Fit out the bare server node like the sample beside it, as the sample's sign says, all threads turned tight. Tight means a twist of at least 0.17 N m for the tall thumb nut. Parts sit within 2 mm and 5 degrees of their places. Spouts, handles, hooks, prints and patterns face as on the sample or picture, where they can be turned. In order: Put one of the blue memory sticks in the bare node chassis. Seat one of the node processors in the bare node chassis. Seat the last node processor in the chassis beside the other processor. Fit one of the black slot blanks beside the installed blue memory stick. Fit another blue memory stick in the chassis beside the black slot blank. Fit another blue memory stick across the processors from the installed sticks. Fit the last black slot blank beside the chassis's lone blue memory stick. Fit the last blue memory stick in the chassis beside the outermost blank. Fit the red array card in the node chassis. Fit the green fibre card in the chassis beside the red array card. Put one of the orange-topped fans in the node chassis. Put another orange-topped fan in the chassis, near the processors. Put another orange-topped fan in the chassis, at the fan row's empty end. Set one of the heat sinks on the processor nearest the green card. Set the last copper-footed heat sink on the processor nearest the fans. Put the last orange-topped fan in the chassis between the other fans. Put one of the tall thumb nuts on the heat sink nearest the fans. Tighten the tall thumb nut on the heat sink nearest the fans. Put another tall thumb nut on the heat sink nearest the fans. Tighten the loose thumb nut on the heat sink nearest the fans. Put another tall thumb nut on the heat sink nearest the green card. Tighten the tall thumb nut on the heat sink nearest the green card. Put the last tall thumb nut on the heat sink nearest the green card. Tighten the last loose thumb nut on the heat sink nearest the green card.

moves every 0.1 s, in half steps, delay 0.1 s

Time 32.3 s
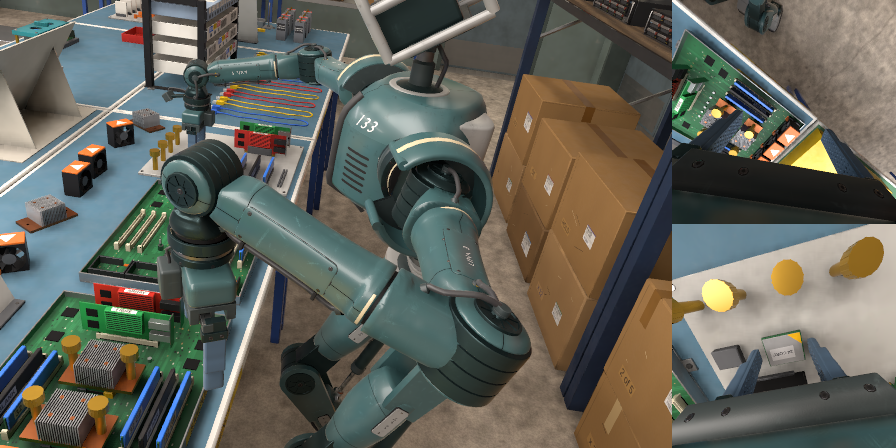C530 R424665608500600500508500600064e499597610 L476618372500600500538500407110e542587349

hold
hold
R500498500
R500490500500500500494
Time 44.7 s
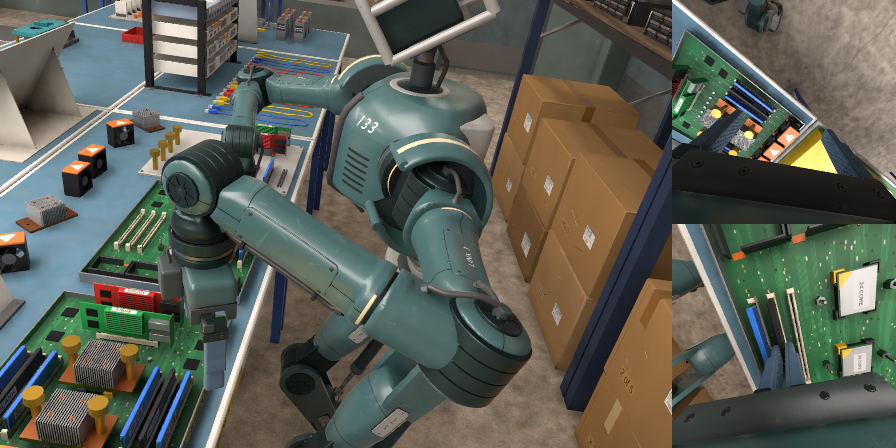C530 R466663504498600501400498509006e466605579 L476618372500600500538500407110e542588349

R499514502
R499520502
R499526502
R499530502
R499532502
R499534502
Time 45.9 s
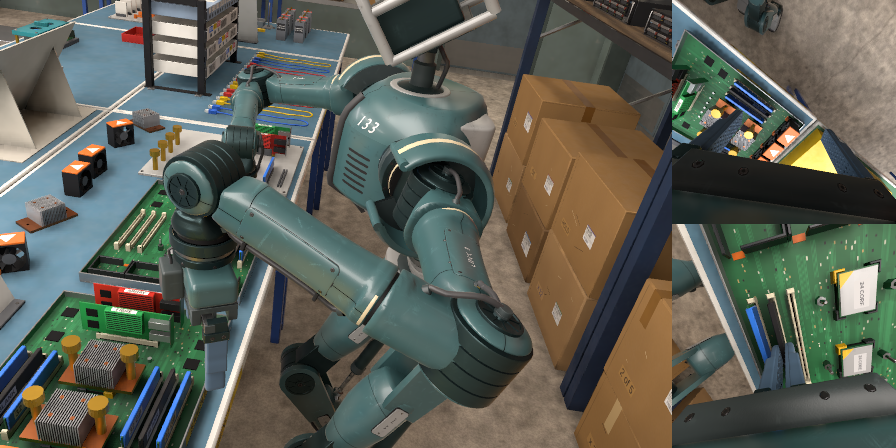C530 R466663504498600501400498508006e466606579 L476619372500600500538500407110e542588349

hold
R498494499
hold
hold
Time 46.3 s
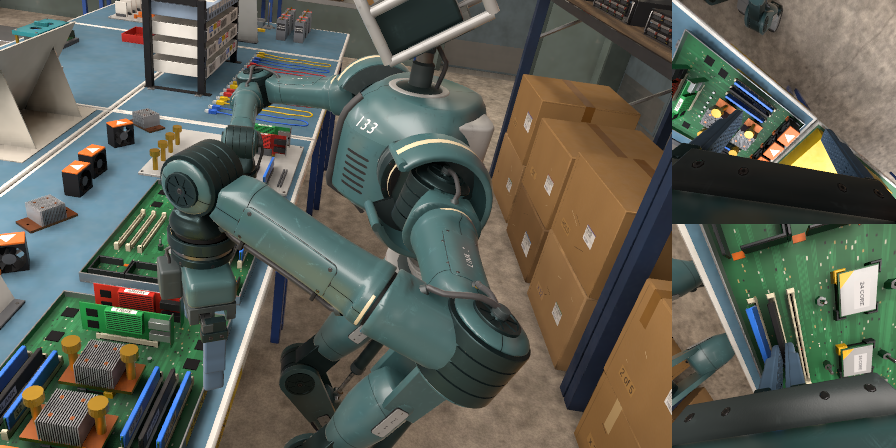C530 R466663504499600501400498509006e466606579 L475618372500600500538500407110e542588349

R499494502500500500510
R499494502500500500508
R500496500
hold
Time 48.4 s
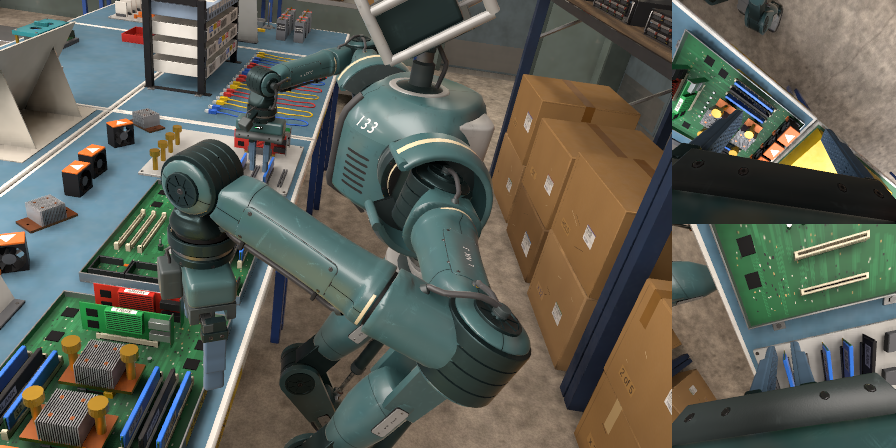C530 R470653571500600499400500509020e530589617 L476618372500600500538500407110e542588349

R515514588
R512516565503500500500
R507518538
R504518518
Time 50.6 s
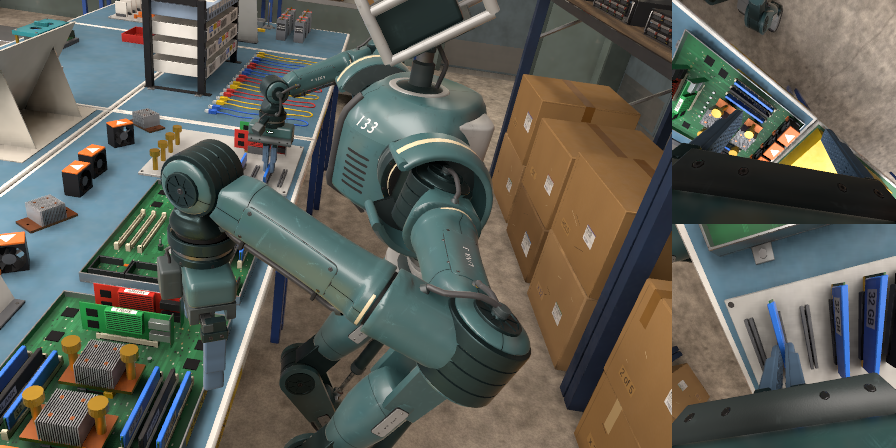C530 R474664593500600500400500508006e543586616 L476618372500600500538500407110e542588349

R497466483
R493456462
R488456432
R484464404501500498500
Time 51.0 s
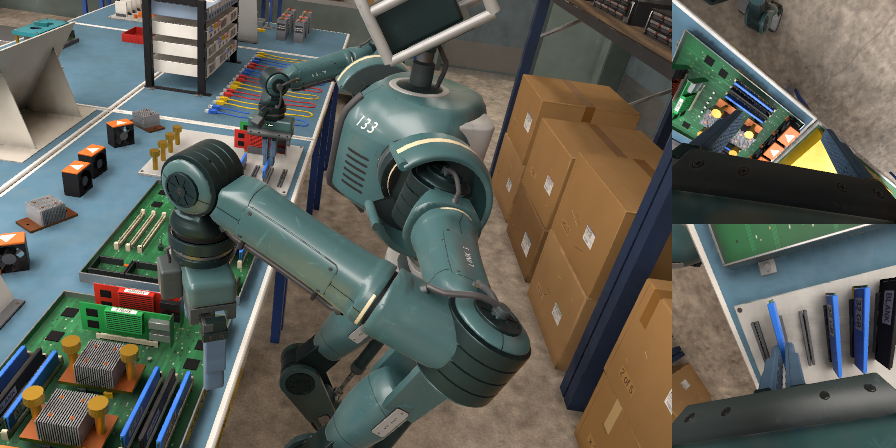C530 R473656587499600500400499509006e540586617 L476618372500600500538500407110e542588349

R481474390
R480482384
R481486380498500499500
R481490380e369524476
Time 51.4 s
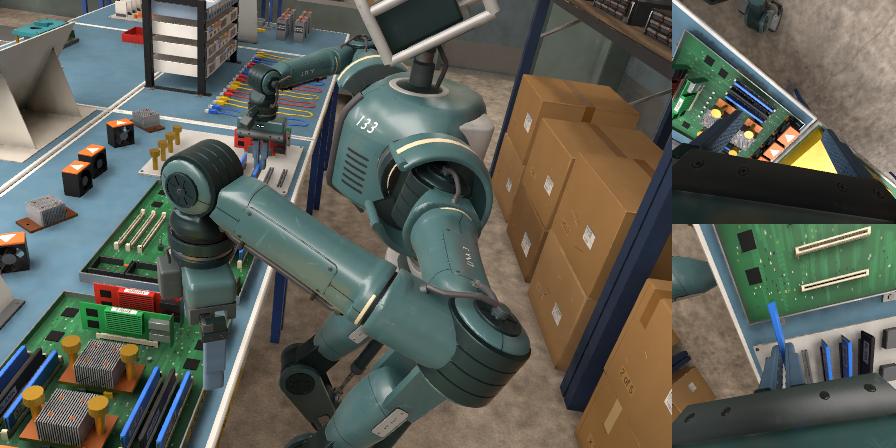C530 R470651566500600501400500508006e525590617 L476618372500600500538500407110e542588349

R481494380e365520458
R478498380e364514443
R478502380498502499500
R480506381
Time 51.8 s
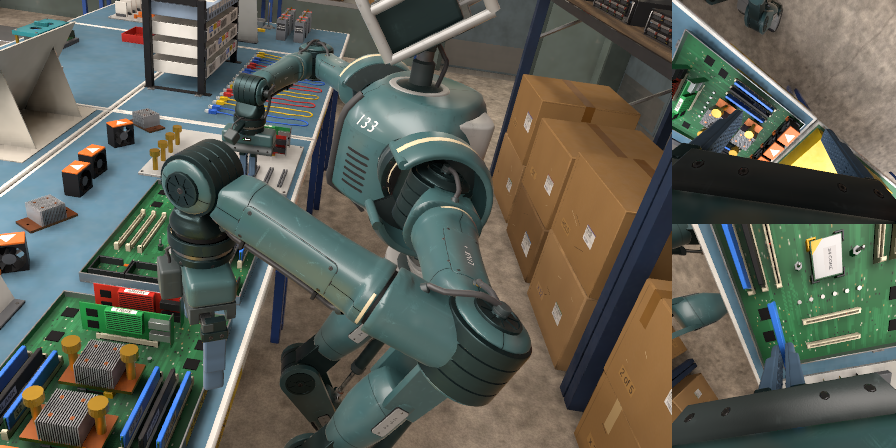C530 R465650539500600501400500508006e495594608 L476618372500600500538500407110e542587349

R480512384
R483518391
R486524411
R490530436
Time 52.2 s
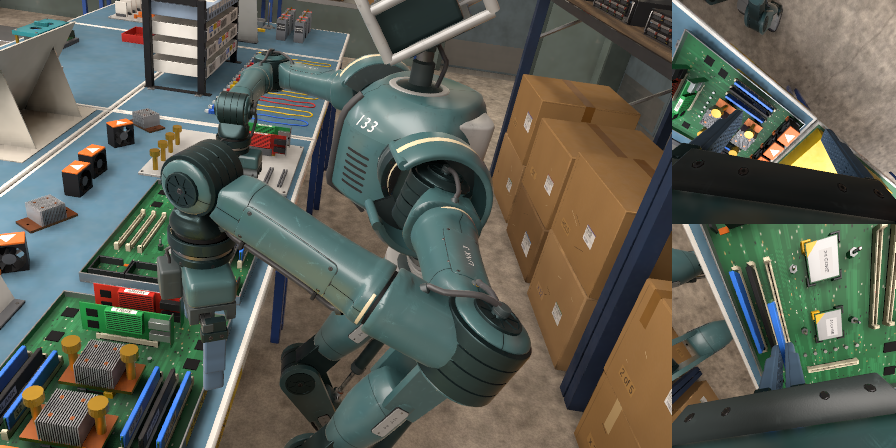C530 R461653511500600501400500509006e468600584 L475618372500600500538500407110e542587349

R493528465
R497522488
R501512498
hold
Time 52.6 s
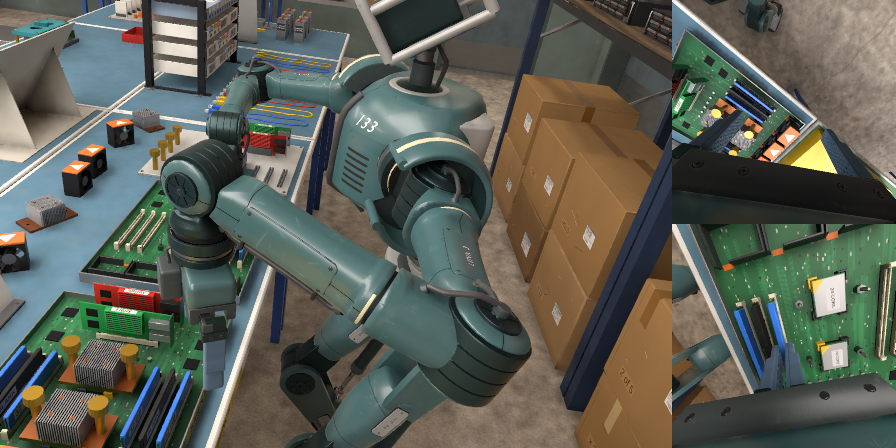C530 R460658505500600500400500509006e466603580 L475618372500600500538500407110e542587349

hold
hold
R500504500e498494499
R500508500500498503500
R500510500
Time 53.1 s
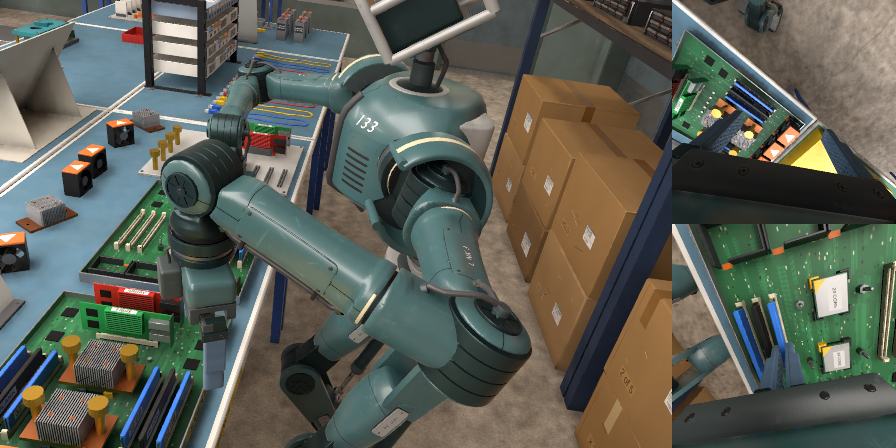C530 R460659505500600500400500509006e466603580 L476618372500600500538500407110e542587349

R500514500
R500516500
R500516500
R500516500
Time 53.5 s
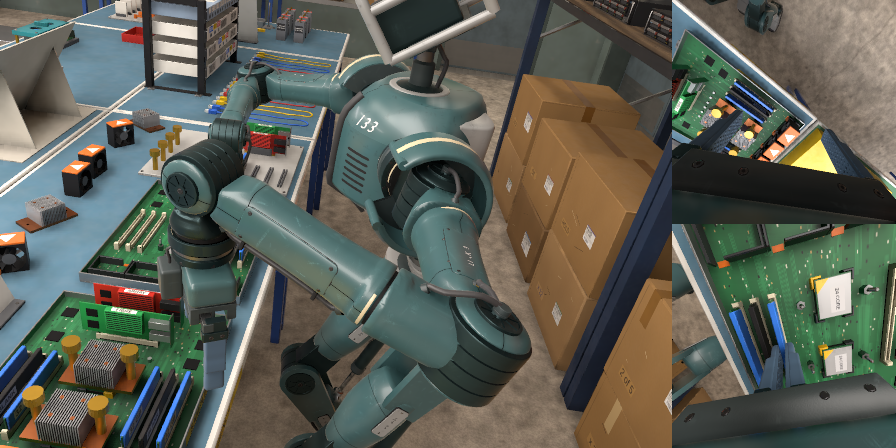C530 R460662505499600500400499508006e466604580 L476618372500600500538500407110e542587349

R499516502
R499516502
hold
hold
R499520502
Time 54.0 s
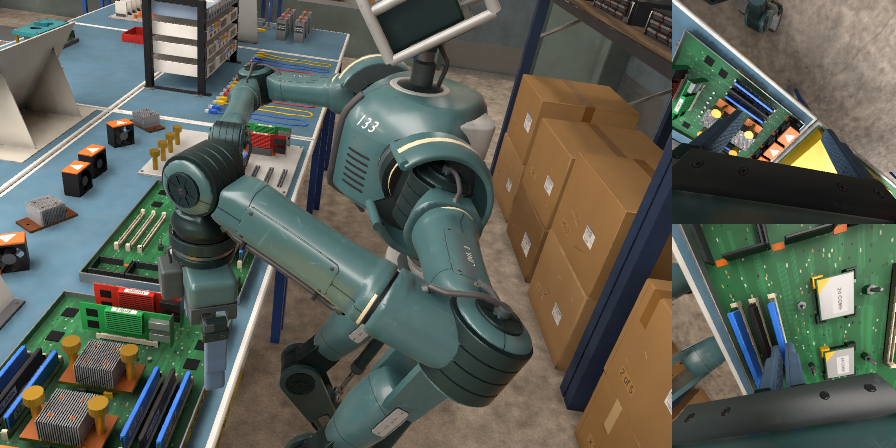C530 R460662505498600500400498508006e466604580 L476618372500600500538500407110e542587349

R499524502
R499526502
R499526502
R499528502
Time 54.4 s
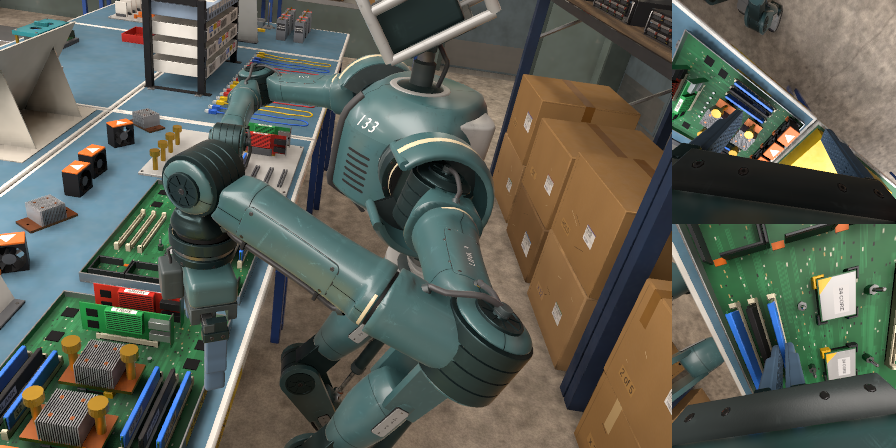C530 R460663505498600500400498508006e466605580 L476618372500600500538500407110e542587349

R499530502
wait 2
R499522502
R499514502
R499504502
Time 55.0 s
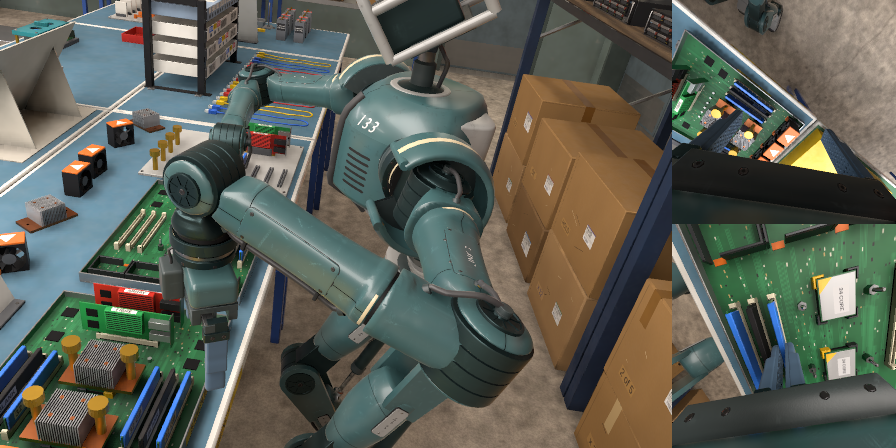C530 R460663505498600500400498508006e466605580 L476619372500600500538500407110e542588348

R500496500
R500494500
hold
hold
hold
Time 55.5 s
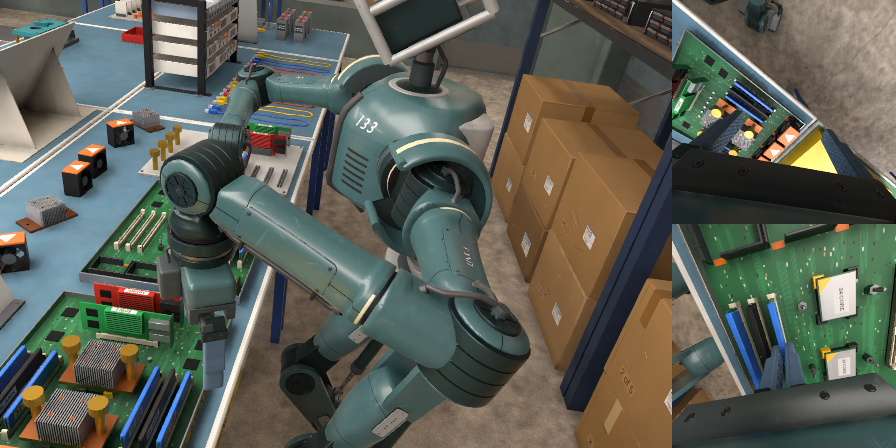C530 R460663505499600500400499508006e466605580 L475618372500600500538500407110e542588349

R500494500502500501510
R500494500502500501508
hold
hold
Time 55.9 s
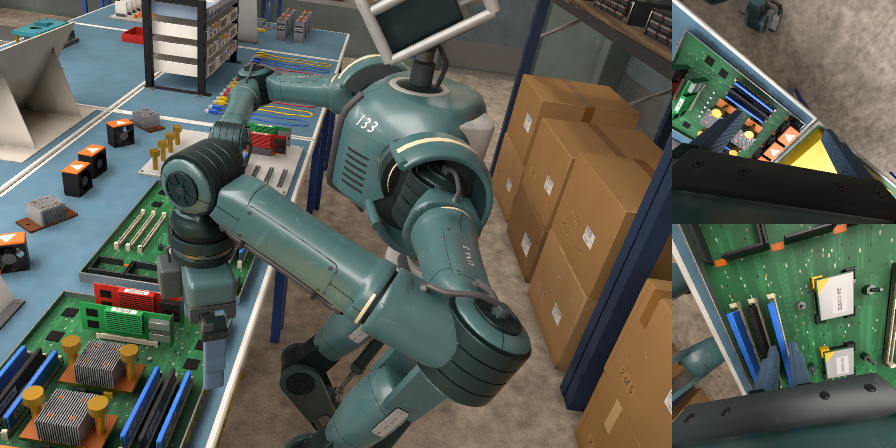C530 R460662504498600500400498508014e466604580 L476618372500600500538500407110e542587349

hold
R500492500
R499482504
R499474522
R499470546500500500506
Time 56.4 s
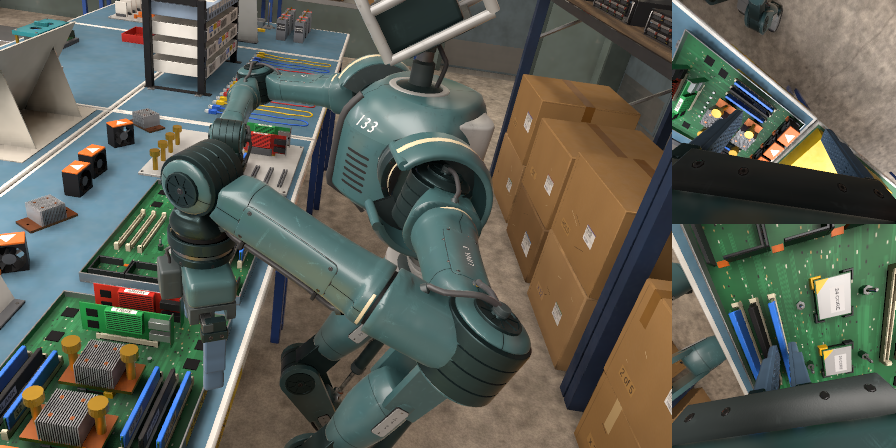C530 R460660505498600500400498508014e466603580 L476618372500600500538500407110e542587349

R496472576
R495480598
R494486610
R493488614
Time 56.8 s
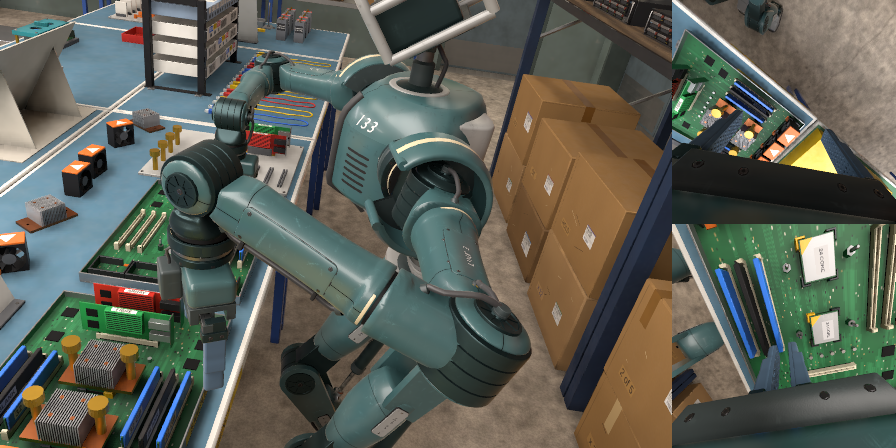C530 R459654523498600500400498508014e481598599 L476618372500600500538500407110e542588349

R496492618
R494494620501502498500
R493496619
R493500619
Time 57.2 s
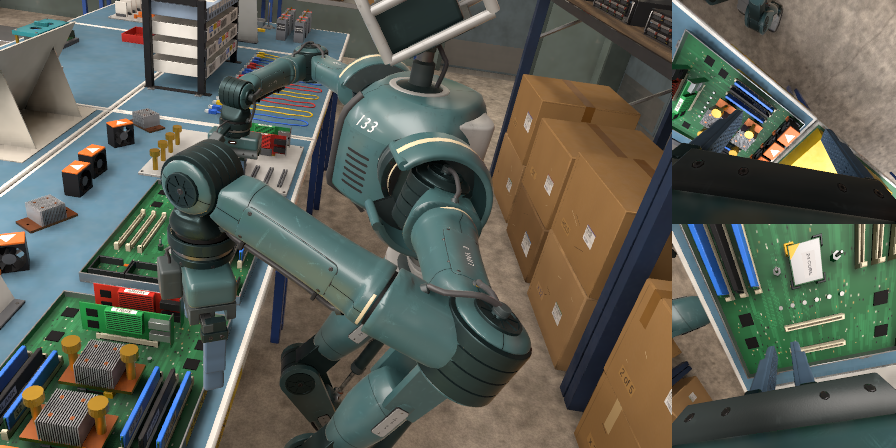C530 R457652550499600500400499509020e504594612 L476618372500600500538500407110e542588349

R493502619500500500500
R494504617
R493506614
R495510608
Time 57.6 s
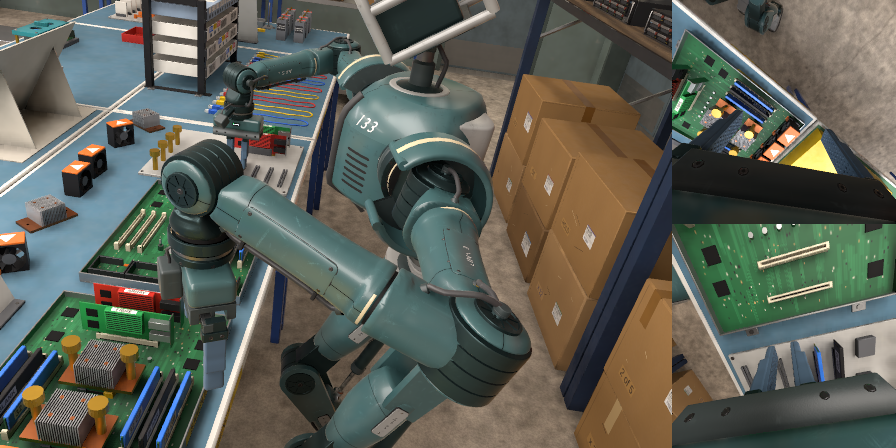C530 R456653572500600500400500509020e518591616 L476618372500600500538500407110e542588349

R497514589
R498518568
R498518540
R500518517
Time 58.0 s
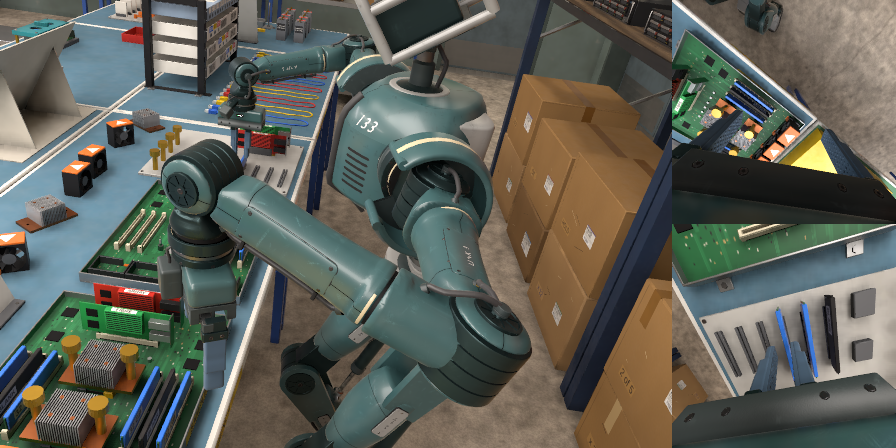C530 R456656592500600499400500509020e526589617 L476618372500600500538500407110e542588349

R499512504
hold
hold
hold
R500508497
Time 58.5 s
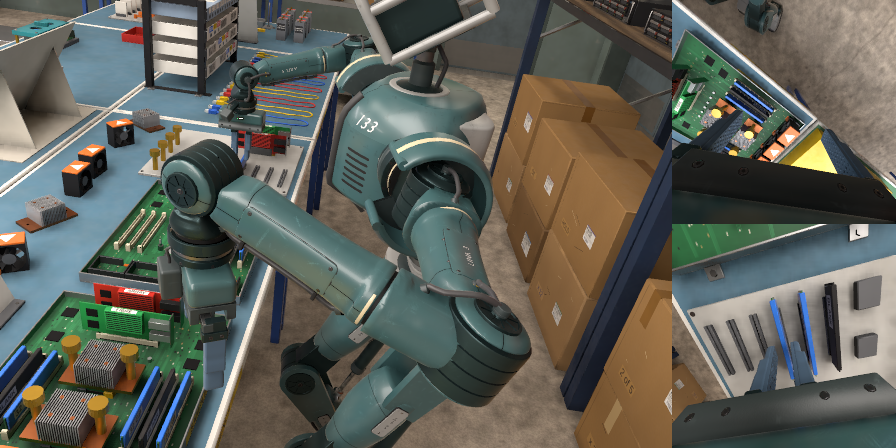C530 R455658595500600500400500509020e526589617 L476618372500600500538500407110e542588349

R500516497
R500522500
R500524500500498500500
R500520500
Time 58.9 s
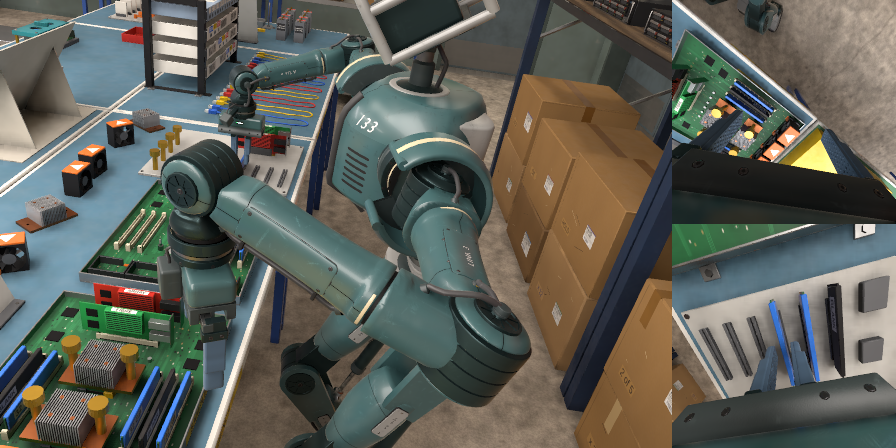C530 R455662594500600500400500509020e526589617 L476618372500600500538500407110e542588349

R500514500500500500480
hold
R500502500
hold
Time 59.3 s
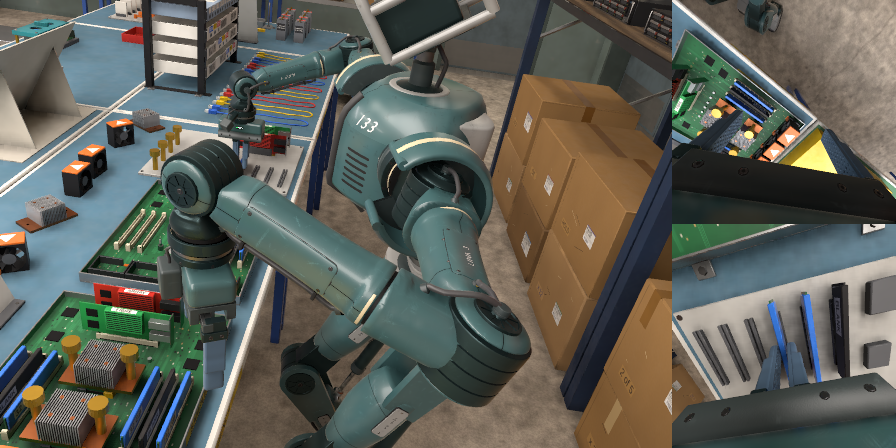C530 R455664594500600500400500508006e525590617 L476618372500600500538500407110e542588349

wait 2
R500498500
R500490500
R498478496
R493466482
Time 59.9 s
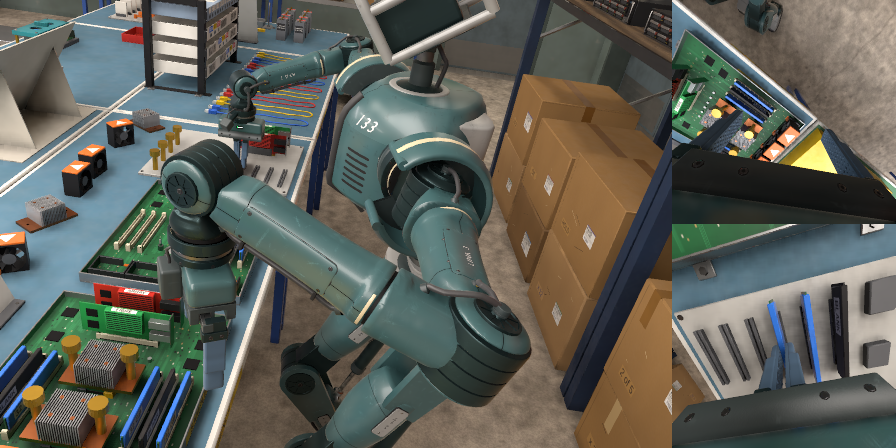C530 R455664594500600500400500508006e525590617 L476618372500600500538500407110e542588349

R484456464
R472458433
R462466406
R456474391e411516482
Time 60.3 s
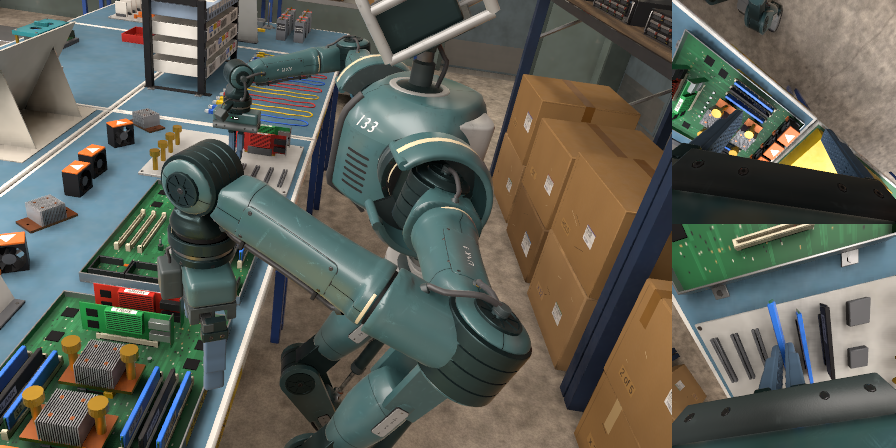C530 R452655586500600500400500508006e520591617 L476618372500600500538500407110e542588349

R454480387e401510472
R453486384e393510459
R453492384e395510451
R453494384e396510439
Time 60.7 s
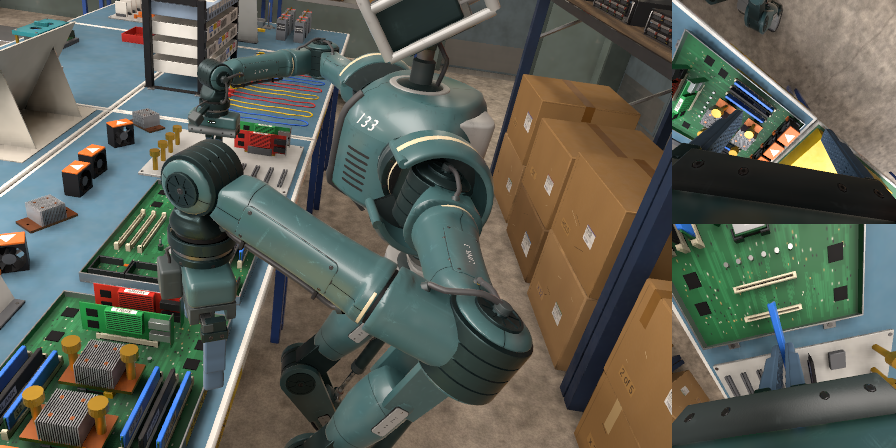C530 R442650561500600500400500509006e499594610 L476618372500600500538500407110e542587349

R452498383e400510430
R452502383e406508422
R453508384498502499500e415508416
R455512388e426508414
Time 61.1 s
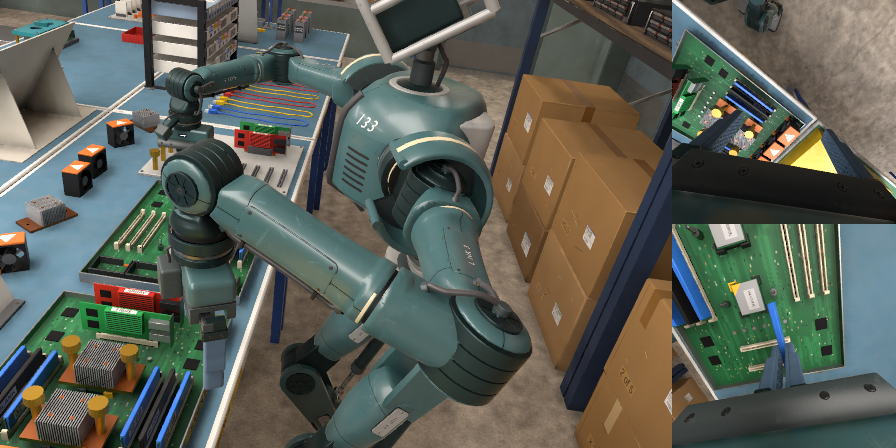C530 R430650532500600500400500509006e473596590 L476619372500600500538500407110e542587349

R458518395
R465524415
R476528438
R486528465
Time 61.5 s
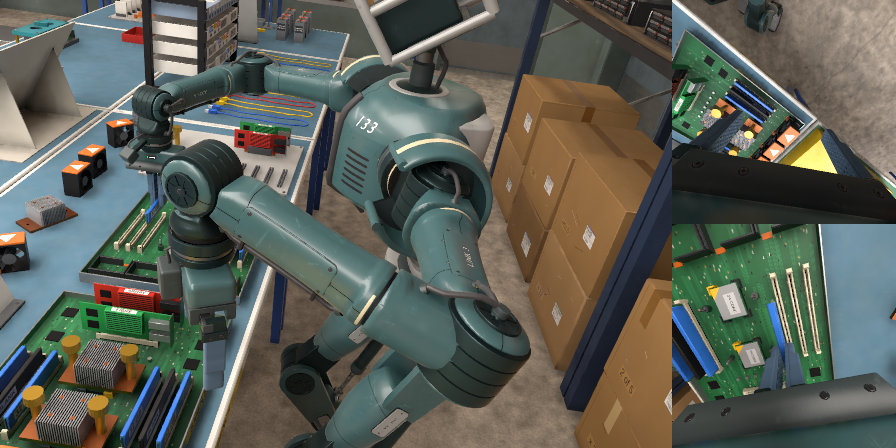C530 R423654513501600500400501510006e463598576 L475618372500600500538500407110e542588349

R494524488
R498514499
hold
hold
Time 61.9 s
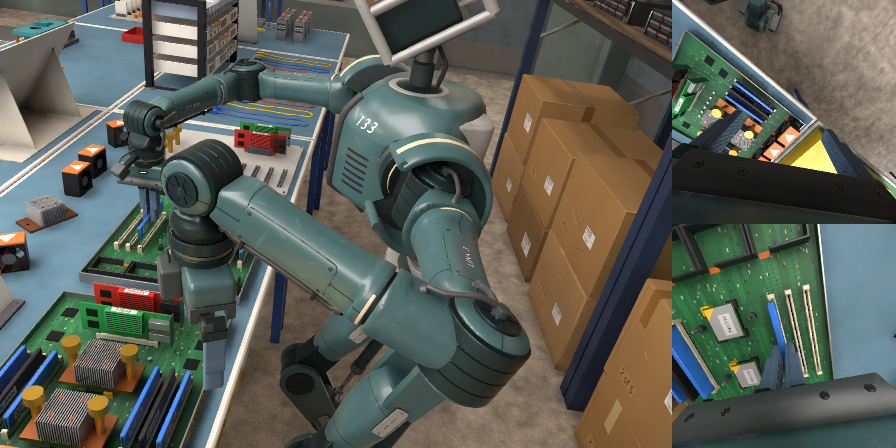C530 R421658508500600500400500509006e461600572 L476618372500600500538500407110e542588349

R502502501502498501500
R504506501
R503510500
R502512501
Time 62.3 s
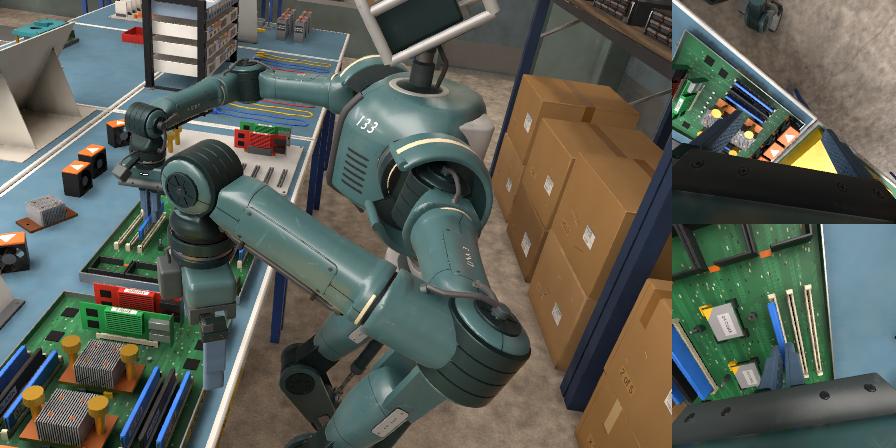C530 R421659508500600501400500509006e461600572 L476618372500600500538500407110e542588349

R500514500
R500516500
R500518500
R499518502
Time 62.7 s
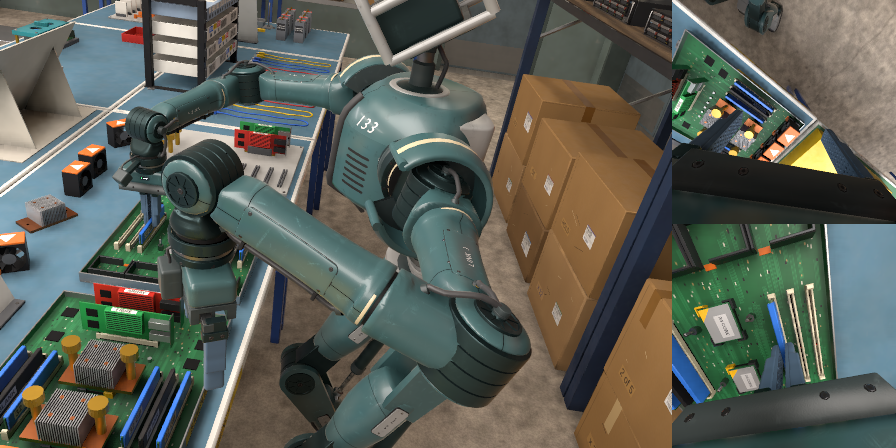C530 R421662508500600500400500509006e461602572 L476618372500600500538500407110e542588349

hold
hold
R499522502
R499530502
R499534502
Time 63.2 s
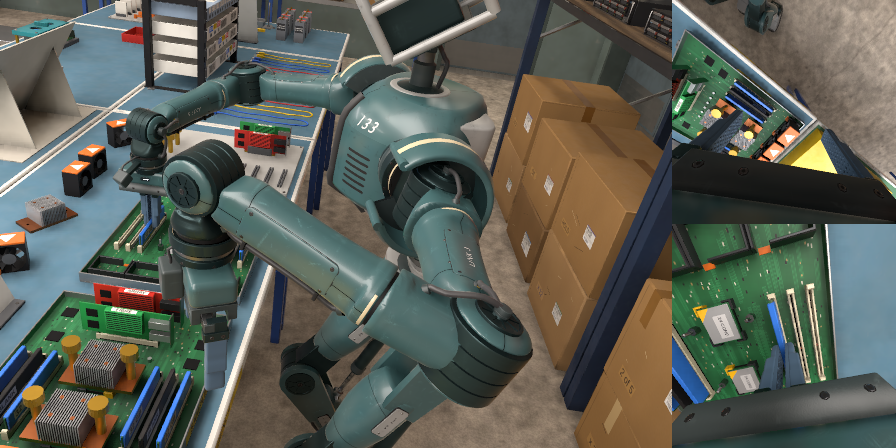C530 R421663508500600500400500509006e461602572 L476618372500600500538500407110e542588349

R499532502
R499536502
R499538502
hold
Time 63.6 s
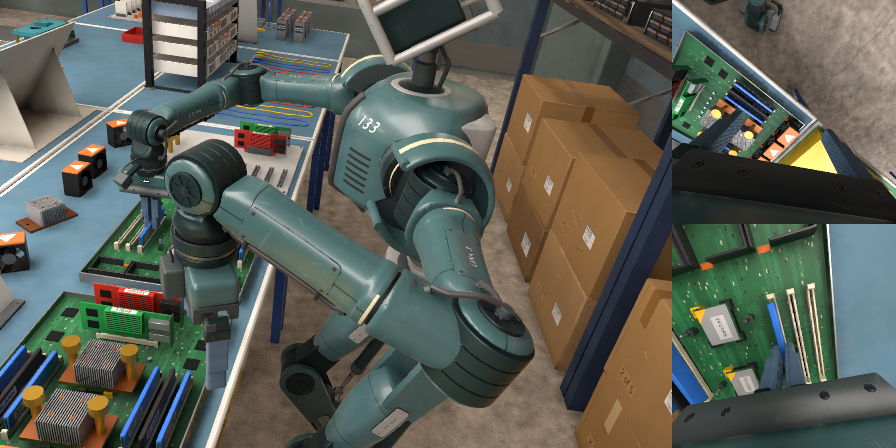C530 R421663508499600500400499509006e461603572 L476618372500600500538500407110e542588349

hold
R499528502
R499518502
R500506500
R500496500
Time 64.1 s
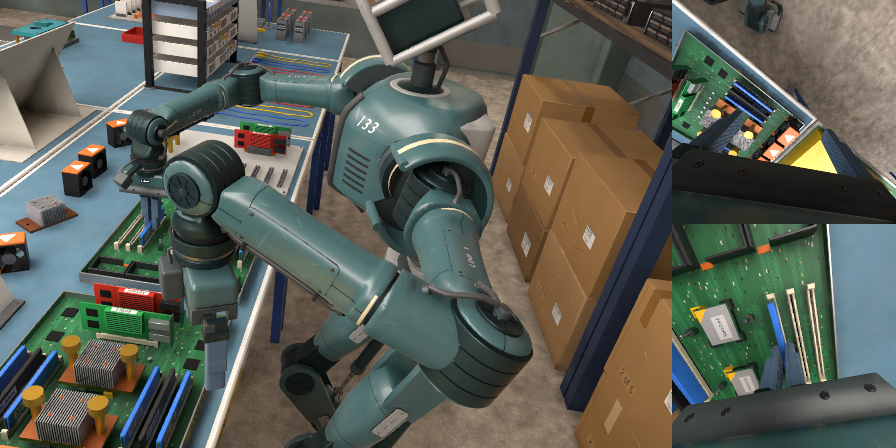C530 R421663508500600500400500509006e461603572 L476618372500600500538500407110e542588349

R500492500
hold
hold
R500492500502500501510
R500492500502500501508
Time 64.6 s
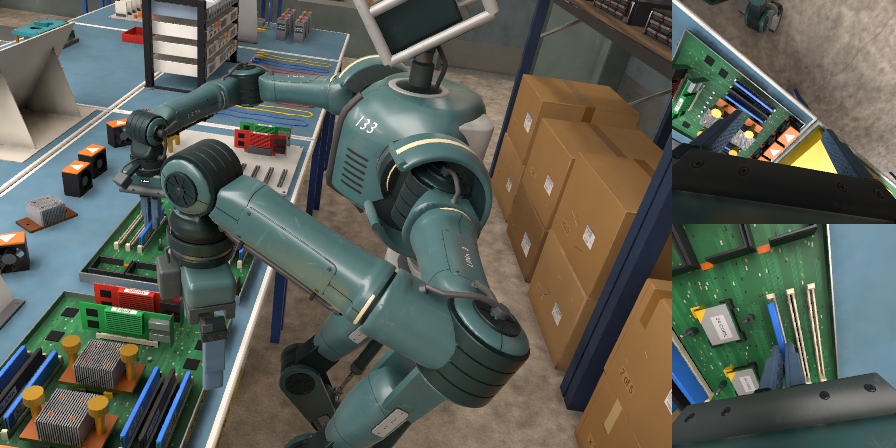C530 R421663508500600500400500509009e461602572 L475618372500600500538500407110e542588349

hold
hold
R500498503
R500488503
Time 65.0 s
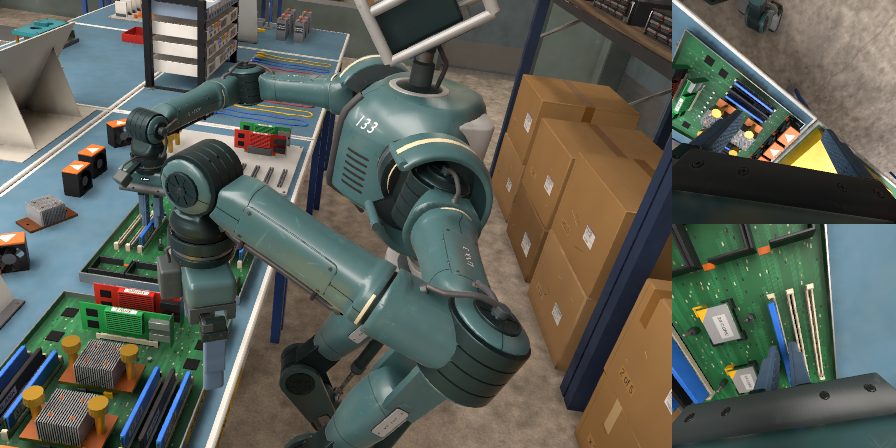C530 R421662508499600501400499509014e461602572 L475618372500600500538500407110e542588349

R502474514
R506462532
R510456557500500500506
R513454584
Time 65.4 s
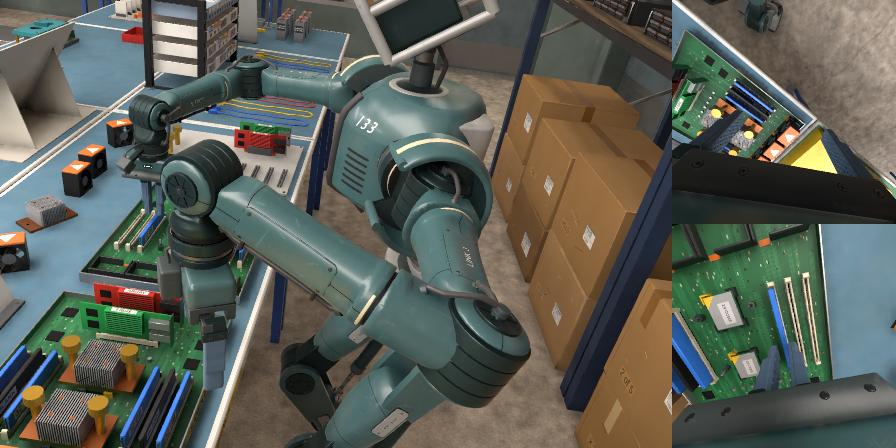C530 R422655513499600501400499509015e463599575 L476618372500600500538500407110e542588349

R518462605
R521470614
R521476617
R522482620
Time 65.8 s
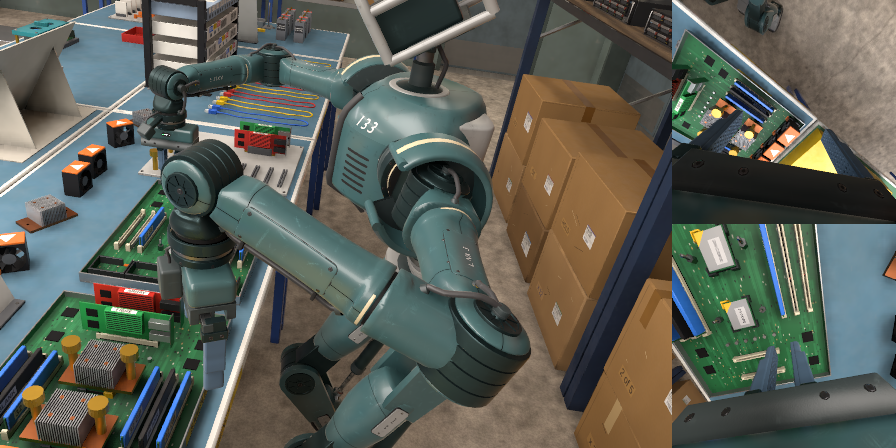C530 R427647540499600501400499509020e478595596 L476618372500600500538500407110e542588349

R520490621
R520496621
R520502621
R520508621
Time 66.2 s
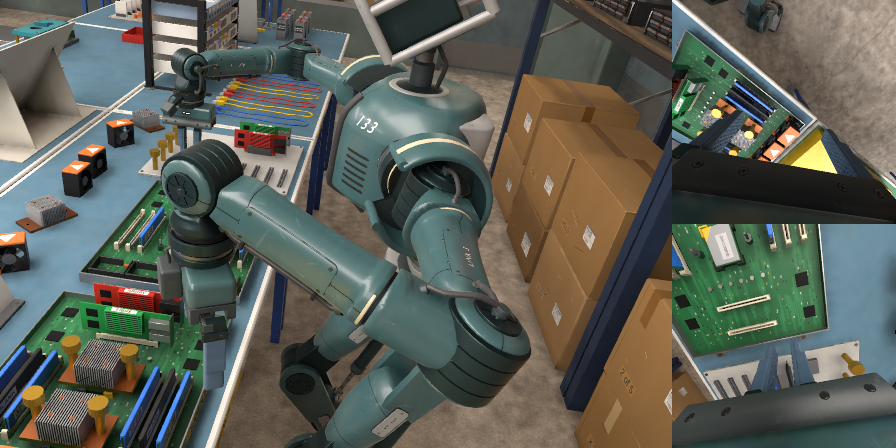C530 R431645567500600501400500509020e495594608 L476618372500600500538500407110e542588349

R521516617500500500500
R520524611
R515534595
R511544570
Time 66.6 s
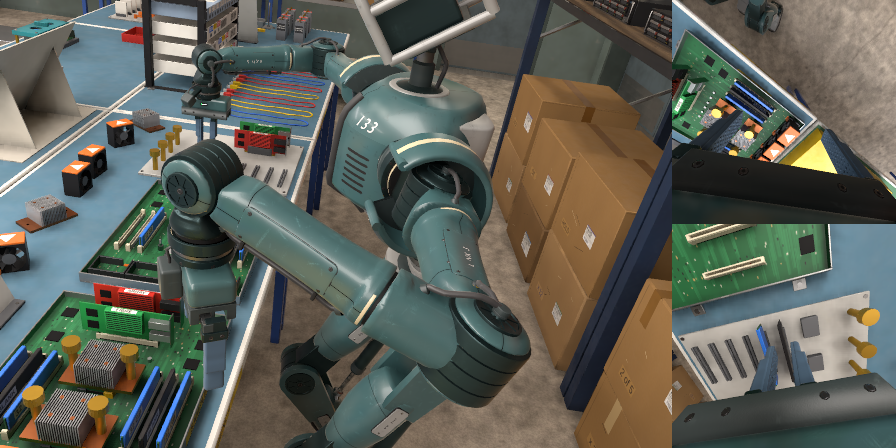C530 R435649589500600500400500509020e505593613 L476618372500600500538500407110e542588349

R508542540
R504532518
R502518504500502500500
R500508500
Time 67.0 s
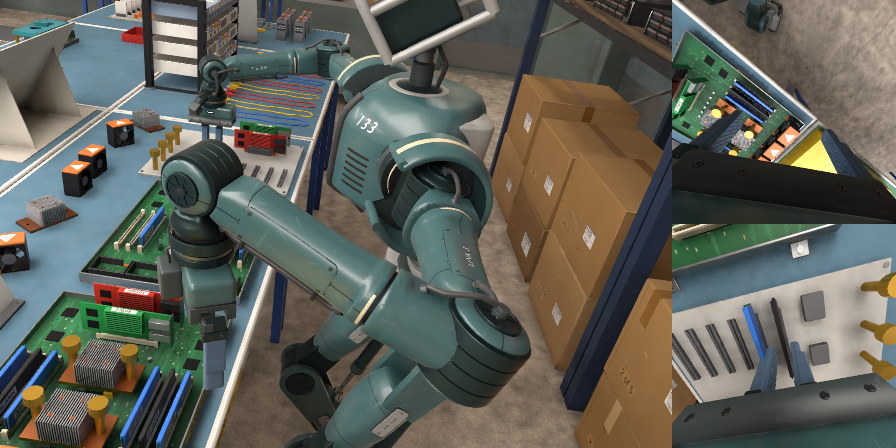C530 R437658596500600500400500509020e509594614 L476618372500600500538500407110e542588349

hold
hold
hold
R500508497
R500516497502498501500
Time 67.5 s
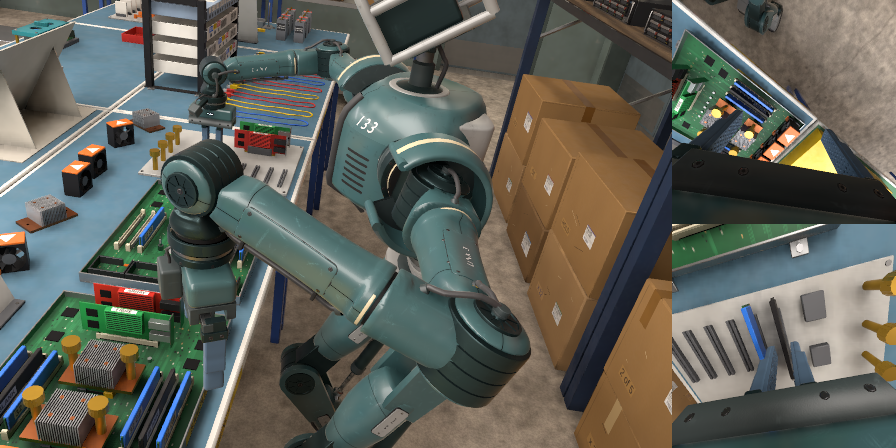C530 R437659596500600500400500509020e509594614 L476618372500600500538500407110e542588349

R500522500
R500524500
R500520500
R500514500500500500480
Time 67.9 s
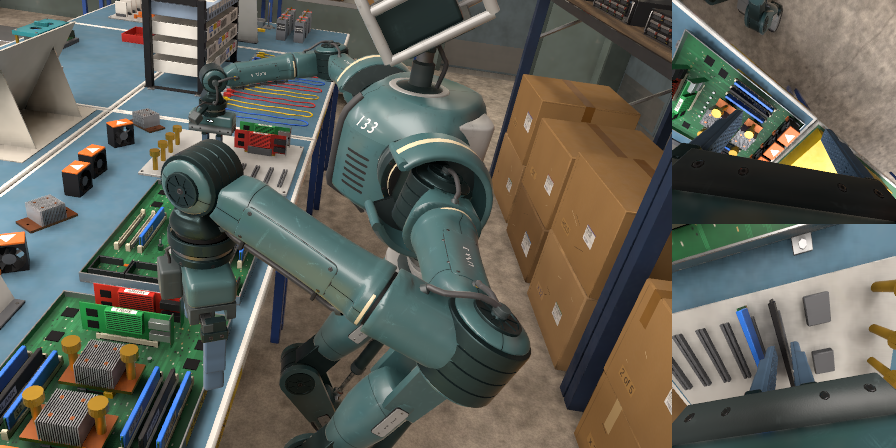C530 R436663596500600501400500508020e509594614 L476618372500600500538500407110e542588349

hold
hold
R500500500
R500498500
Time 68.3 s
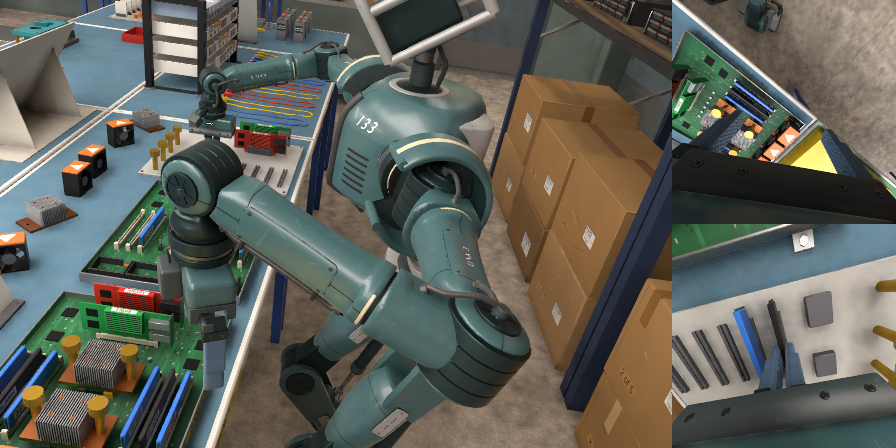C530 R436664596500600501400500508006e509595614 L476618372500600500538500407110e542588349

R500490500
R500478497
R496466482
R490458463e482492497
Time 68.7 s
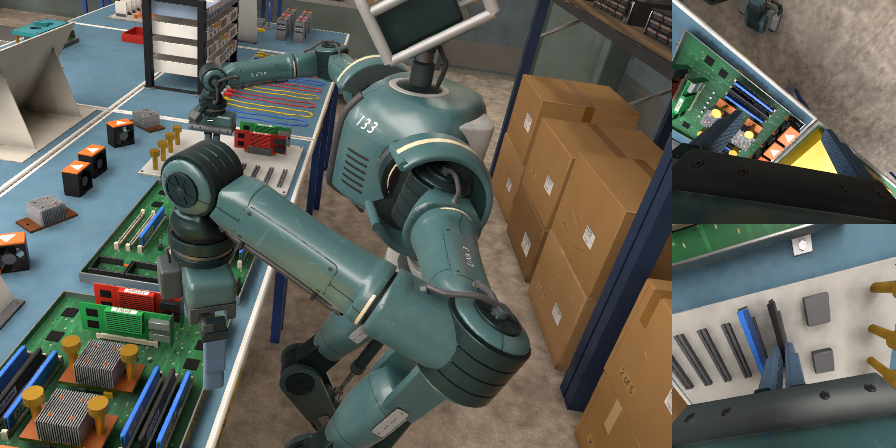C530 R436661595500600501400500509006e509594614 L476618372500600500538500407110e542588349

R482458433e465492490
R477464406
R474474390
R472482383498500499500
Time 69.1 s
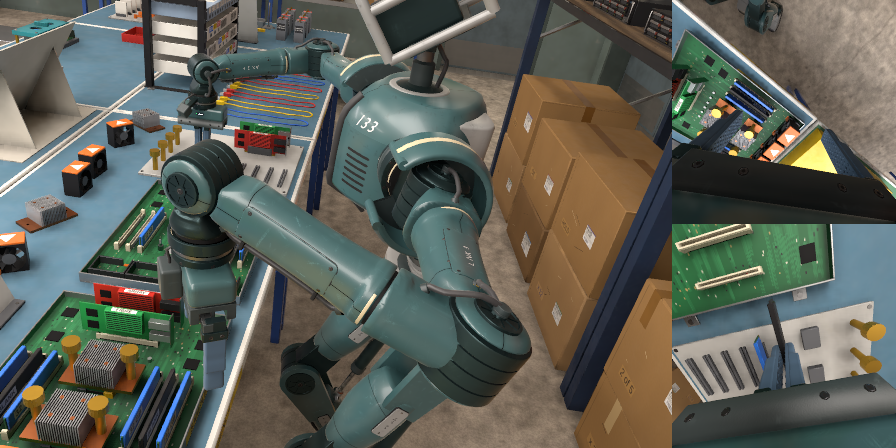C530 R432652576499600501400499508006e499594610 L476618372500600500538500407110e542587349

R470488382
R470490382
R470494382e422500443
R470498382
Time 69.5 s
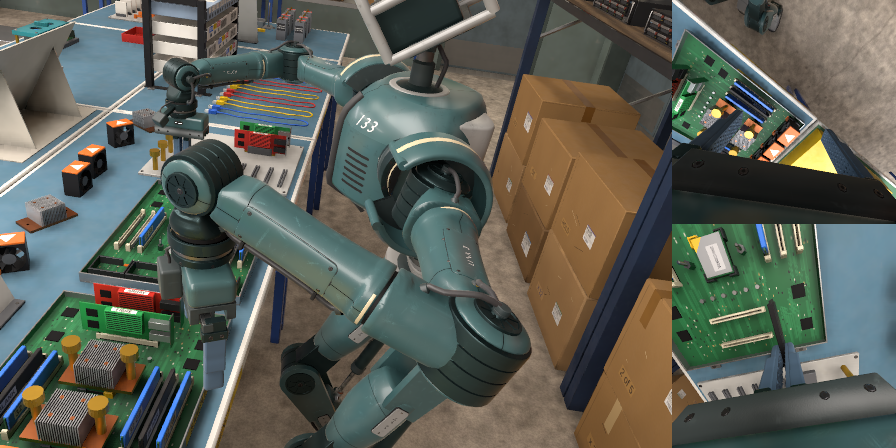C530 R426650553500600501400500508006e486595603 L476618372500600500538500407110e542587349

R470502382
R472508383
R472512386
R473518394
